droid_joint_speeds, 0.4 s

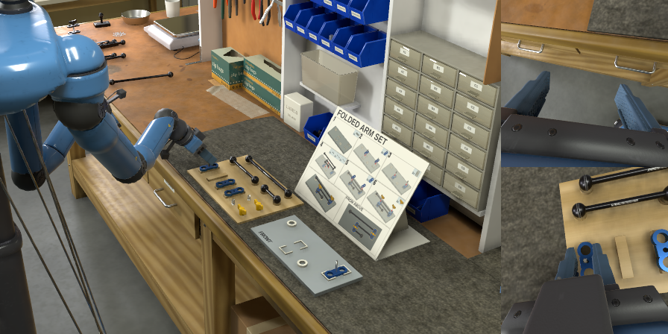R joints -44 34 61 -31 -68 53, 624 155 53, 65 -5 -76, -8 -100 0, 24. L joints 29 -12 132 0 -85 146, 419 403 101, 51 29 -81, 0 -94 -33, 94. Torso joints 807. Base. Camera -434 -1686 1192, 48 73 -48, 83 -55 0

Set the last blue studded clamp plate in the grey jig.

[0.00, 0.00, -0.01, 0.00, 0.00, 0.00, 0.96, 0.00, 0.00, 0.00, 0.00, 0.00, 0.00, 0.00, 0.000, 0.000, 0.000, 0.000]
